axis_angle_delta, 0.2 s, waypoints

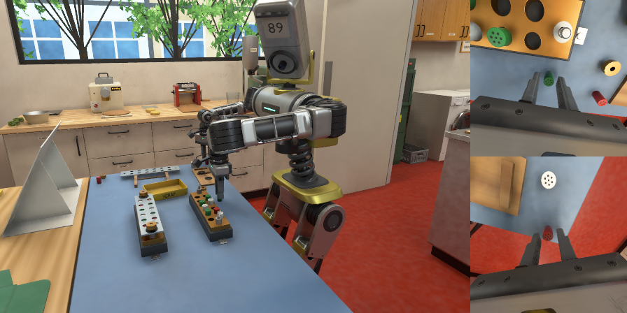R 185 -478 30, 0 0 -100, 46 -89 0, 30. L 274 -72 30, 0 0 -100, -12 -99 0, 30. Base. Camera 629 908 513, -37 -87 -31, -92 40 -1

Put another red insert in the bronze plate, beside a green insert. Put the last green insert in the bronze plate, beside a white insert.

right position: 0.0 0.0 0.0; gripper: 1.0
left position: 0.0 0.0 0.0; gripper: 1.0
